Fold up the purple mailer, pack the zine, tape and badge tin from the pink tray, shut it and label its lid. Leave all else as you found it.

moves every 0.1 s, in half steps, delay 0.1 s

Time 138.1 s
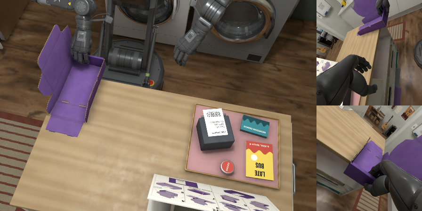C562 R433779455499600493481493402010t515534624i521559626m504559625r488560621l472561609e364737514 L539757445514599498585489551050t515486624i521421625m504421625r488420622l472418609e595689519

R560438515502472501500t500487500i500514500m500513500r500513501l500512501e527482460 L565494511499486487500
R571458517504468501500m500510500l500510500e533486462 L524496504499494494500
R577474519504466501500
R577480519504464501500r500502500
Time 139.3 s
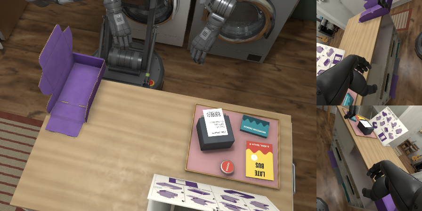C562 R475762465500600499546499411040t515520624i521574626m504574625r488575622l472577609e386730496 L554756447523597499578482560050t515486624i521421625m504421625r488420622l472418609e596677524

hold
hold
hold
hold
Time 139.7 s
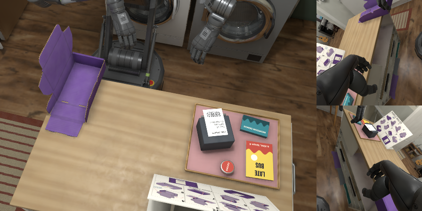C562 R477762466500600500549500413040t515520624i521574626m504574625r488575622l472577609e387730495 L553756447523597499578482560050t515486624i521421625m504421625r488420622l472418609e596677524

R498500499
R497498498 L498498499
R496498499
hold
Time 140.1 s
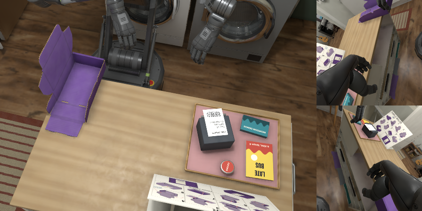C562 R477762465500600500549500413040t515520624i521574626m504574625r488575622l472577609e387730495 L554756447523597499578482560050t515486624i521421625m504421625r488420622l472418609e596677524

L497498501
hold
Lt515486500i500488500m500509501r499510500l499512501
Lt515481500i500486500m500511499r498513498l499513501
Lt513469492i501485499m500514496r499514497l499513500
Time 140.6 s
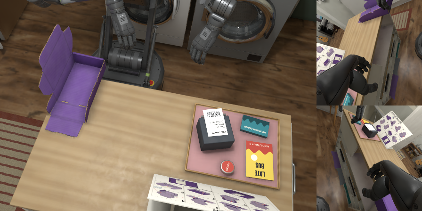C562 R477762465500600500549500413040t515520624i521574626m504574625r488575622l472577609e387730495 L554756447523597499578482560044t523479625i521414625m504426626r487425622l471425610e596677524

Lt505467486i502485498m501514495r500514496l501513499
Lt502468483i502485497m501513494r501513495l503512498
Lt501473479i502486496m501512494r502512494l504512497
Lt500478480i501486495m500512493r502512494l504511496
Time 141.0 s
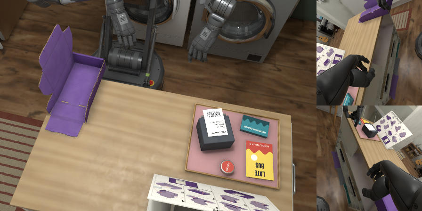C562 R477762465500600500549500413040t515520624i521574626m504574625r488575622l472577609e387730495 L553756447523597499578482560006t531440610i523394623m505443619r487443616l473441609e596677523

Lt500482481i501486494m500511492r502511493l504511496
Li501487493m500511492r501511492l504510495
Lt500494494i501490493m501510491r501510492l504510494
Lt500498500i501490494m500509491r501509491l504509494
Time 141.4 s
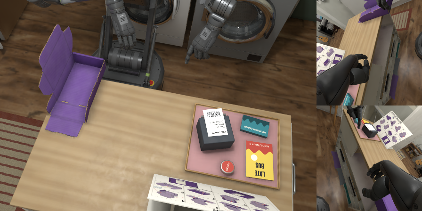C562 R477762465500600500549500413040t515520624i521574626m504574625r488575622l472577609e387730495 L553756447523597499578482560000t532418589i525377615m505458609r490458607l478455603e596677523

Lt499500500i501489492m500508490r500509491l503509493
Lt503500499i501490492m500508490r501508490l505509493
Lm500507489r501507490l507507493
Lt504500498i500495494m500506489r502506490l508505493 B500502495
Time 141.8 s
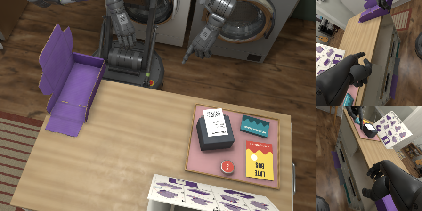C562 R477762465500600500549500413040t515520624i521574626m504574625r488575622l472577609e387730495 L554756447523597499578482560000t534416588i526364606m505469596r490469595l479466595e596677524

Lt497501500i500495494m500504491r501506490l506504493 B501507486
Li501494493m500501493r501505490l504503494 B503512475
Lm500500495r500503492l504501496 B504517464
Lm500499496r500501494l503500496 B505521455
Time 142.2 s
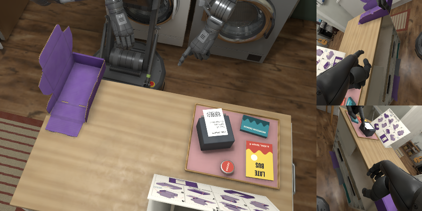C562 R476762464500600500545500410040t515520624i521574626m504574625r488575622l472577609e387730497 L551756441523597498581482556000t532417587i527358598m505473585r492476583l482472587e597677518

Lm500499496r500500495l503500496 B506525446
L497498501m500498496r500499495l503500496 B507529438
Lm500498496r500499496l503500496 B508532432
Lm500498496r499499496l503500496 B509535425
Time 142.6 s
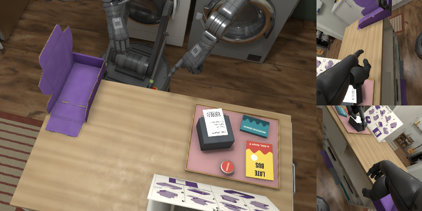C562 R471762458500600500530500405040t515520624i521574626m504574625r488575622l472577609e389730504 L542756424522597495589482542000t531417588i527357597m505471579r492475577l483473583e600677494

Lm500498496r499499496l502500496 B510536421
Lm500498496r499498496l502500496 B510538417
Lm500498496r500498496l502500496 B510539416
Lm500498497r500498496l502500496 B510539415
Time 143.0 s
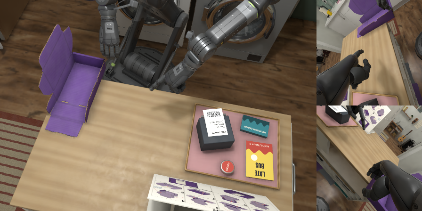C562 R463762451500600500507500400040t515520624i521574626m504574625r488575622l472577609e393730515 L524756401520597490596482521000t531417588i527357597m505469574r492473571l482473578e597677457

Lm500498497r499498497l502499496 B511539416
Lm500497497r499498497l502499496 B510538418
Lm500497497r499498497l502499496 B510536422
Lm500497497r499497497l501499496 B509533427
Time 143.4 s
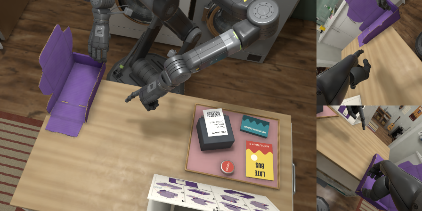C562 R453762446500600500483500401040t515520624i521574626m504574625r488575622l472577609e400730524 L501756383517597485598482498000t531417588i527357597m505465570r491470566l483473573e584677420

Lm500497497r499497497l501499496 B508531433
Lm500497497r499497497l501499496 B506527441
Lm500497497r500497497l501499496 B505524449
Lr500497497l501499496 B504519459
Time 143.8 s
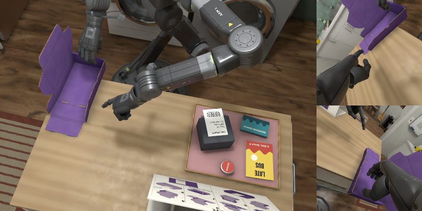C562 R444762443500600500465500406040t515520624i521574626m504574625r488575622l472577609e408730531 L480757373514597482596482479000t531417588i527357597m505461566r491466562l482472569e568677393

R501498503 Lr500497498l501499497 B504515468
Lr499498498l501498497 B503510479
Ll500498497 B501505489
Ll500498497
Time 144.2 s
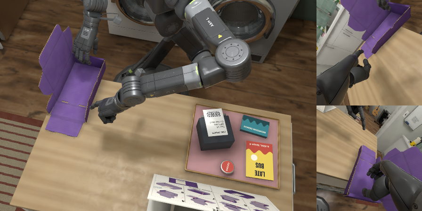C562 R440762443500600500458500409040t515520624i521574626m504574625r488575622l472577609e412730534 L470757370513597481594482472000t531417588i527357597m505460564r490463559l482470564e558677380

Ll500498497
Ll500498497
Ll500498497
Ll500498497
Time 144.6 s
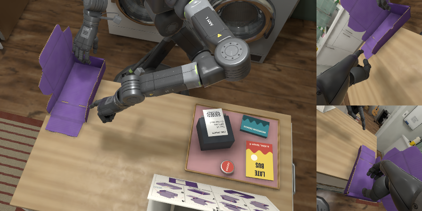C562 R441762443500600500458500409040t515520624i521574626m504574625r488575622l472577609e412730534 L470756370513597481594482471000t531417588i527357597m505460564r490463558l481468561e557677380

Ll500498497
Ll500498497
Ll500498497
Ll500498498
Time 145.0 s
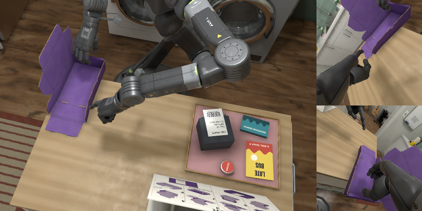C562 R441762443500600500458500409040t515520624i521574626m504574625r488575622l472577609e412730534 L470756370513597481594482471000t531417588i527357597m505460564r490463558l480465557e557677380

Ll500498498
R499500502e507512497 L499500502l500498498
R500512500e527550499 L499512502e500512500
R502530501e546590500 L499528502e498526499
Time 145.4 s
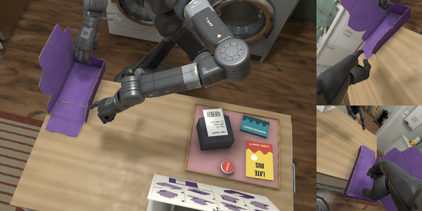C562 R440762443500600500458500409040t515520624i521574626m504574625r488575622l472577609e413731534 L470757370513597481594482471000t531417588i527357597m505460564r490463558l479463555e557677380

R501542503e554608498 L501540503e497536501
R501540503e552604495 L501540503e497536501
R499528502e552586492 L501528503e499526502
Re544556492 L499510502e500510500
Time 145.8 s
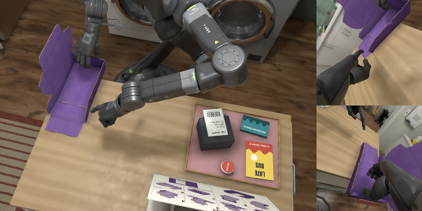C562 R441771443501600500458500409040t515520624i521574626m504574625r488575622l472577609e422750534 L470765370513597481594482471000t531417588i527357597m505460564r490463558l479462554e557684380

hold
hold
hold
hold
R496498499 L492500502
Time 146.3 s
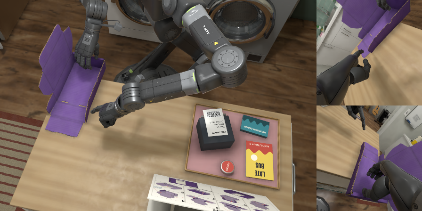C562 R441771443500600500458500409040t515520624i521574626m504574625r488575622l472577609e428757533 L470765370513597481594482471000t531417588i527357597m505460564r490463558l479462554e557685380

R474494489504494498500 L457502495497508501500
R451496476509488497500 L419504491497514501500
R452524474508488496500 L395506487497518501500
R470556484504492498500 L391508486497518501500
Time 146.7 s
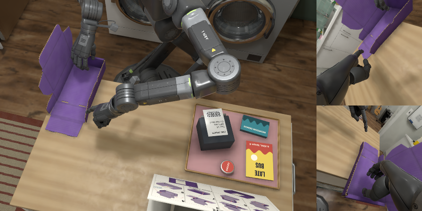C562 R436771441501600503461503408040t515520624i521574626m504574625r488575622l472577609e426755531 L462766369511597479593482467000t531417588i527357597m505460564r490463558l479462554e552698378

R489578498 L391508489494520501500
R498576503 L392508494494520501500
R502558504 L395510498494518501500
R501538503 L396516499496518499500
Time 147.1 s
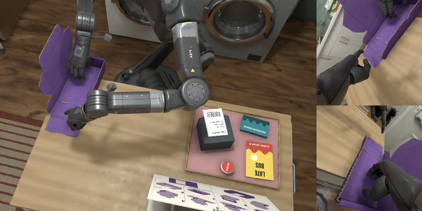C562 R432784439502600505465506407040t515520624i521574626m504574625r488575622l472577609e427757534 L440768366508597476588482455000t531417588i527357597m505460564r490463558l479462554e531723377

R501526503 L398524503494516498500
R501524503 L401532510491516499500
R501526506 L403540518491514499500
Ri501503501 L412542519492512497500
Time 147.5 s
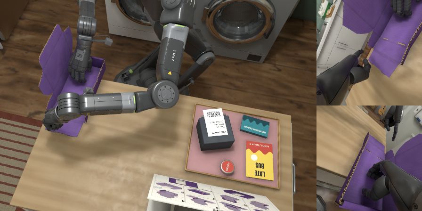C562 R432789438501600503464503407038t515520624i520572625m504573625r488575622l472577609e429759535 L419773366506596472581479446000t531417588i527357597m505460564r490463558l479462554e508730381

Ri501504501m501502501 L445528513
Ri501505501m501503501 L478510504
Ri501506501 L498500499499500502500
Ri500507502m500504502
